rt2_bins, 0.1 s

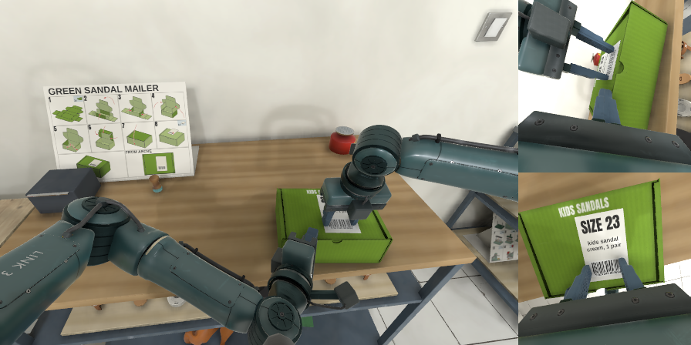R 472 -145 100, 21 2 -98, 12 -99 0, 50. L 428 -80 97, 91 -36 -20, -22 -2 -97, 0. Base. Head 4 38. Camera 114 6 496, 79 6 -61, 7 -100 0

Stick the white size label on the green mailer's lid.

0 136 129 128 128 128 128 139 128 128 128 128 128 128 254 128 128 128 128 128
